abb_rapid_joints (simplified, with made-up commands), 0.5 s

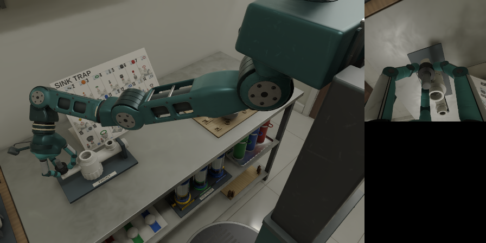R joints -38 61 36 41 -98 91, 488 410 117, 0 0 -100, 67 -74 -1, 35, tips 0 -24 153, 24 14 153, -23 13 153. Torso joints 654. Base. Camera -164 406 783, 58 -45 -68, -62 -78 -2
MoveAbsJ [-38.0,60.6,36.0,40.6,-97.6,91.3], v10, fine, tool0;
g_MoveTo 35.1;
Set_thumb [0.0,-23.6,152.7];
Set_index [24.0,13.9,153.2];
Set_middle [-22.8,13.1,153.0];
Set_torso [654.4];
Set_base [0.0,0.0,0.0];

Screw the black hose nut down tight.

g_MoveTo 14.5;
Set_thumb [0.0,7.5,135.4];
Set_index [-15.7,-9.1,124.2];
Set_middle [17.4,-9.1,124.0];
